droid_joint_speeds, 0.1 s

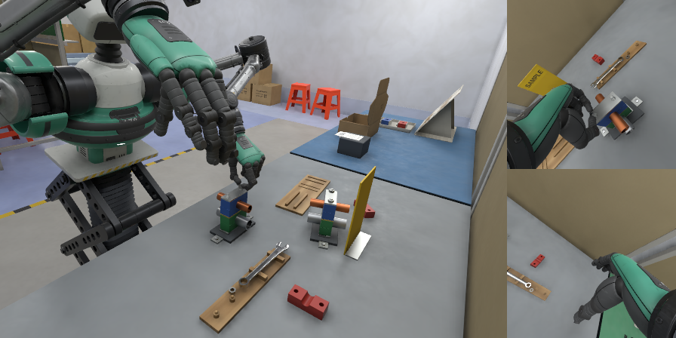R joints 113 43 -66 81 -110 92 -147, 630 -227 361, 0 0 -100, 100 0 0, 96, tips 15 -12 123, 21 106 124, 4 106 125, -13 107 122, -28 104 102. L joints 132 44 -122 126 62 -58 81, 487 80 114, 0 1 -100, -98 20 0, 2, tips 17 -34 106, 19 -58 108, 6 -45 62, -10 -43 56, -22 -41 51. Torso joints 172. Base. Camera 889 -473 483, -51 76 -42, 81 58 6

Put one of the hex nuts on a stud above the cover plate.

[0.01, 0.00, 0.00, 0.00, 0.00, 0.01, 0.00, 0.00, 0.000, 0.000, 0.000, 0.000, 0.000, 0.000, 0.000, 0.000, 0.000, 0.000, 0.000, 0.000, 0.000, 0.000, 0.000, 0.00, 0.26, -0.09, -0.30, 1.12, 0.96, -2.43, 1.00, 0.000, 0.000, 0.000, 0.000, 0.000, 0.000, 0.000, 0.000, 0.000, 0.000, 0.000, 0.000, 0.000, 0.000, 0.000, -0.002, 0.000, 0.000, 0.00]
